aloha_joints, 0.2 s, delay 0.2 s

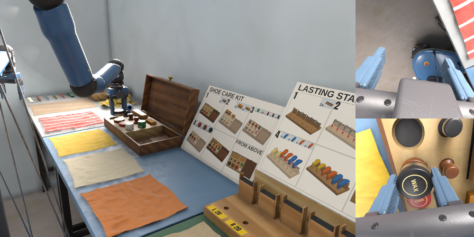R joints -1 22 78 0 -101 136, 570 -211 102, 0 -1 -100, 71 -71 0, 52. L joints 16 19 96 0 -114 -16, 519 339 167, 0 0 -100, 0 -100 0, 94. Torso joints 722. Base. Camera -808 -805 548, 93 20 -31, 21 -98 0
[0.274, 0.324, 1.667, 0.000, -1.991, -0.274, 1.00, -0.012, 0.388, 1.364, -0.006, -1.755, 2.366, 0.56, 0.722, 0.000, 0.000, 0.000]

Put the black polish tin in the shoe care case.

[0.275, 0.324, 1.667, 0.000, -1.991, -0.275, 1.00, -0.070, 0.490, 1.187, -0.004, -1.676, 2.424, 0.51, 0.722, 0.000, 0.000, 0.000]
